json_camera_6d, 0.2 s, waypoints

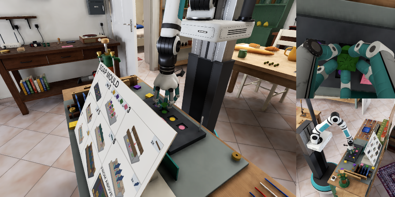R 75 21 675, 1 85 52, -27 50 -82, 35, tips 0 -25 147, 20 -7 146, 15 21 147, -15 21 147, -21 -7 146. Base. Camera 441, 0 -86 -52
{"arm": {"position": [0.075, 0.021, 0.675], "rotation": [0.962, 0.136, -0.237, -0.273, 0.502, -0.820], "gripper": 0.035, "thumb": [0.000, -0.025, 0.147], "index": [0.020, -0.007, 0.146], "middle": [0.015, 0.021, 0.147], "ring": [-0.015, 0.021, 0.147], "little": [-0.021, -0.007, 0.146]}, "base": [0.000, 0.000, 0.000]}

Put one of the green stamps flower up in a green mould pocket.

{"arm": {"position": [0.076, 0.022, 0.675], "rotation": [0.962, 0.136, -0.237, -0.273, 0.501, -0.821], "gripper": 0.020, "thumb": [0.000, -0.014, 0.142], "index": [0.011, -0.001, 0.141], "middle": [0.006, 0.008, 0.139], "ring": [-0.006, 0.008, 0.139], "little": [-0.011, -0.003, 0.141]}, "base": [0.000, 0.000, 0.000]}
